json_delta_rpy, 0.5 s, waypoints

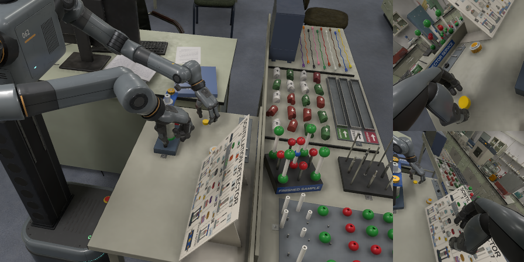R 631 -242 321, 1 0 -100, 76 65 0, 31, tips 17 23 124, 26 70 125, 6 70 124, -13 40 66. L 658 223 31, 0 0 -100, -88 48 0, 42, tips 17 -17 123, 26 -76 125, 6 -76 124, -13 -40 67. Base. Camera 814 -923 958, -13 74 -66, 98 18 2

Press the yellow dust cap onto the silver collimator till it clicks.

{"right": {"position": {"x": 0.2, "y": 0.2, "z": -0.3}, "thumb": {"thumb_x": -0.1, "thumb_y": -0.3, "thumb_z": 0.2}, "index": {"index_x": 0.2, "index_y": 0.5, "index_z": -0.2}, "middle": {"middle_x": 0.0, "middle_y": 0.1, "middle_z": 0.0}, "ring": {"ring_x": -0.2, "ring_y": -0.3, "ring_z": -0.2}}, "left": {"position": {"x": 0.1, "y": 0.1, "z": -16.1}, "grip": 0.42, "thumb": {"thumb_x": 0.0, "thumb_y": -2.4, "thumb_z": 0.0}, "index": {"index_x": 0.0, "index_y": 2.6, "index_z": 0.0}, "middle": {"middle_x": 0.0, "middle_y": 2.6, "middle_z": 0.0}, "ring": {"ring_x": 0.0, "ring_y": 0.0, "ring_z": 0.3}}}
